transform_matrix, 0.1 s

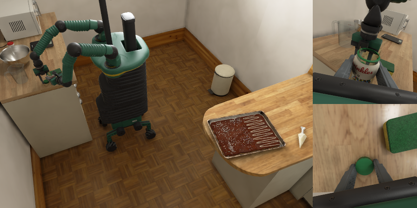R 618 -65 10, 0 0 -100, -98 -22 0, 44. L 551 51 134, 47 -83 -29, -87 -50 0, 51. Base. Camera 281 1712 1383, -24 -63 -73, -93 36 0
right matrix: 0.220 -0.976 0.001 0.618 -0.976 -0.220 -0.003 -0.065 0.003 0.000 -1.000 0.010; gripper: 0.044
left matrix: 0.146 -0.868 0.475 0.551 -0.253 -0.497 -0.830 0.051 0.956 0.001 -0.292 0.134; gripper: 0.051
base: 0.000 0.000 0.000

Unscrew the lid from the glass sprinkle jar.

right matrix: 0.219 -0.976 0.000 0.618 -0.976 -0.219 0.000 -0.065 0.000 0.000 -1.000 0.009; gripper: 0.062
left matrix: 0.146 -0.868 0.475 0.552 -0.254 -0.497 -0.830 0.050 0.956 0.001 -0.293 0.134; gripper: 0.037
